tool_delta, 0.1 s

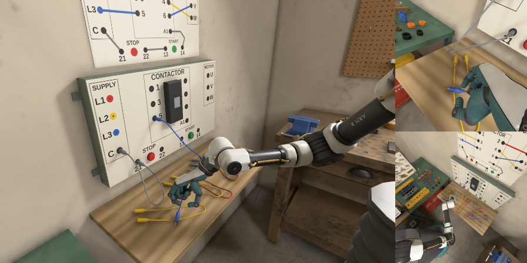R -51 503 530, -10 92 -37, -96 0 26, 12, tips 17 28 106, 18 66 108, 7 44 74, -10 40 66, -21 39 60. Base. Camera 549, -1 41 91, 100 2 0

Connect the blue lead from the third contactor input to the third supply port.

R497506508502500496501t500500500m500499500r500500500l501500499 B500500500
